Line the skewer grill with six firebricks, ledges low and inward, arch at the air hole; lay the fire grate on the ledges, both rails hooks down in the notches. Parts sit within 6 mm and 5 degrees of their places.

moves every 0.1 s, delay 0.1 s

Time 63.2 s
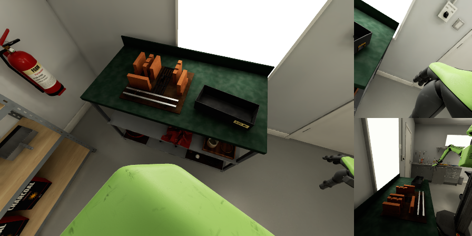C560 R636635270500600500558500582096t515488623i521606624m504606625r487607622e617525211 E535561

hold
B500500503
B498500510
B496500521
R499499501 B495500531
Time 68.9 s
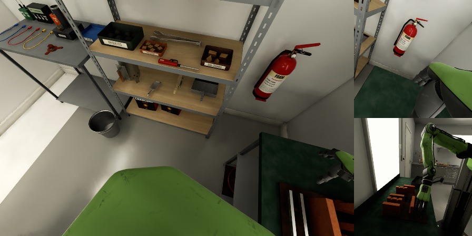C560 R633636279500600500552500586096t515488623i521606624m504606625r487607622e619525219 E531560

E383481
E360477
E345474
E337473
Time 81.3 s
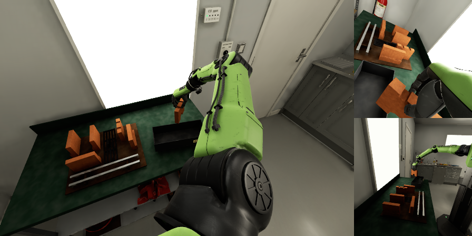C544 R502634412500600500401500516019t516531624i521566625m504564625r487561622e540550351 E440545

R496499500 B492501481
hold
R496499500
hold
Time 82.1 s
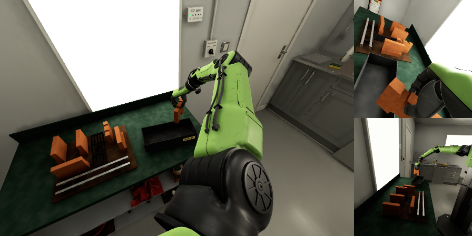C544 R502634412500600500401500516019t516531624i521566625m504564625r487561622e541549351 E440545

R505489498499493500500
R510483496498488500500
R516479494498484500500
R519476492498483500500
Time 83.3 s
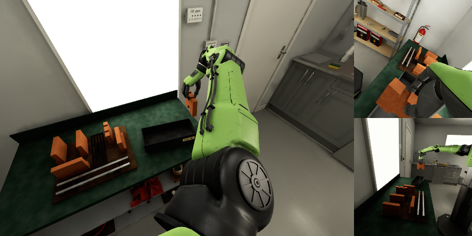C544 R520611404503600491408499461019t516531624i521566625m504564625r487561622e535548352 E440545

R501497499
hold
hold
hold
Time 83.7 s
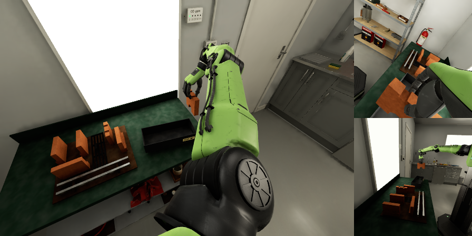C544 R521609403503599490409499458019t516531624i521566625m504564625r487561622e535548352 E440545

Re499504500
R500502499
R500508500e499510500
R500514500e499516500
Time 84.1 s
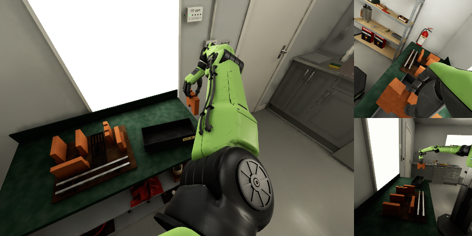C544 R521608403503599490409499458019t516531624i521566625m504564625r487561622e535548353 E440545

R500520500e500521500
R499525500e500522500
R499526500e500523500
R500524499e500522500
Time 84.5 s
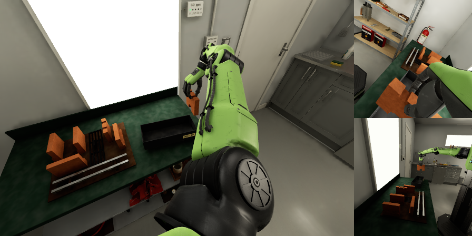C544 R521609403503599490409499459019t516531624i521566625m504564625r487561622e535548352 E440545

R500520499e500521500
R500519500e500521500
R500520500e499521500
R500520500e499521500
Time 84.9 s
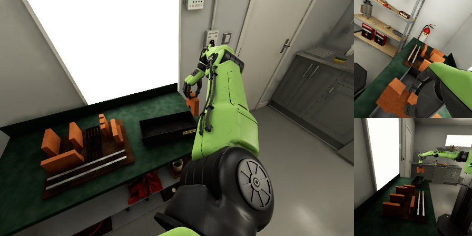C544 R521610403503599490409499459019t516531624i521566625m504564625r487561622e535549353 E440545

R500520500e500521500
R500521500e500521500
R499520500e499521500
R500519500e499521500
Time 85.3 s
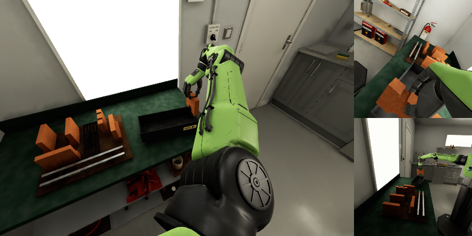C544 R521610403503599490409499459019t516531624i521566625m504564625r487561622e535549352 E440545

R500516500e499521500
R500511500e499517500
R499505499
hold
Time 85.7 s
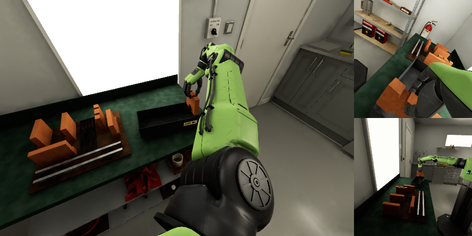C544 R521608403503599490409499459019t516531624i521566625m504564625r487561622e535548352 E440545

R499499499
hold
hold
R498499502501500499500
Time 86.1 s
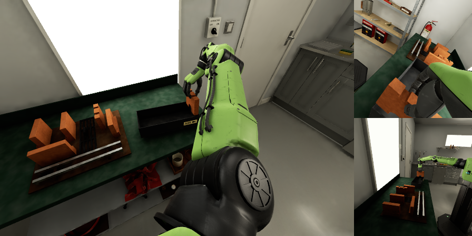C544 R520608403503599490409499458019t516531624i521566625m504564625r487561622e535548353 E440545

R497499503502501498500
R499501502
R501502500501500500500
R502503499
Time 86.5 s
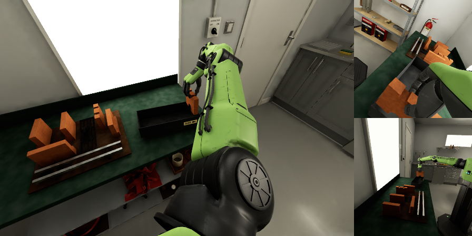C544 R520609405505599491409501459019t516531624i521566625m504564625r487561622e534548353 E440545

R502505498501499501500
R502510497501499502500
R503515497502500503500
R503517497502500503500
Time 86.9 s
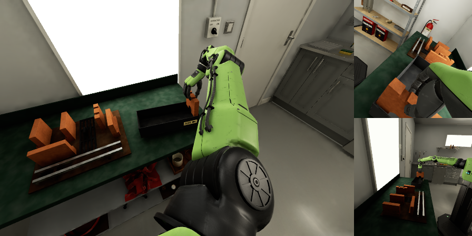C544 R521612404503600492409499458019t516531624i521566625m504564625r487561622e535549352 E440545

R502518497502500502500
R501518497503500501500
R501518497503500501500e506505499
R501518498503500501500
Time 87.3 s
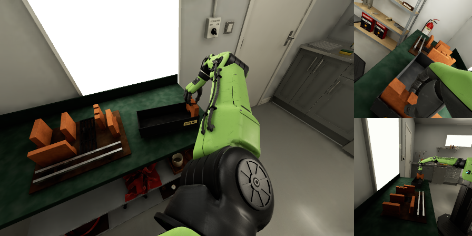C544 R522622403500600496409498458019t516531624i521566625m504564625r487561622e539551352 E440545

R502517499503500500500
R503510499
R503504499501500499500
R502500500
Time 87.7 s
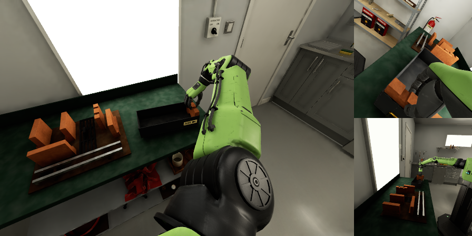C544 R523627402500600499409499458019t516531624i521566625m504564625r487561622e541552351 E440545

hold
R501500500
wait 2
Rt501514495i500493498m500495498r500497499
Rt501500500i500499500m500499500r500499500
Rt500499500i500501500m500501500r500502500
Rt500498500i500503500m500503500r500503500
